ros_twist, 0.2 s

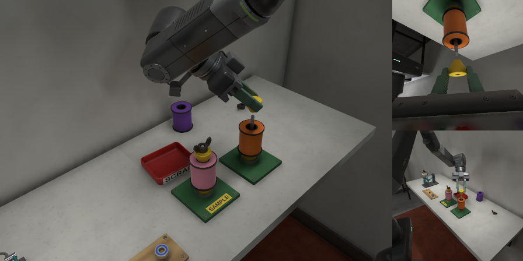R 503 168 178, -19 -70 -69, 97 -26 0, 33. Base. Camera -10 478 552, 75 -26 -61, -35 -94 -3

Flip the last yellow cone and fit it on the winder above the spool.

twist: {linear: {x: 0.001, y: -0.003, z: -0.006}, angular: {x: 0.00, y: 0.00, z: 0.00}}
gripper: {position: 0.023}
cmd_vel: {linear: {x: 0.000, y: 0.000}, angular: {z: 0.00}}
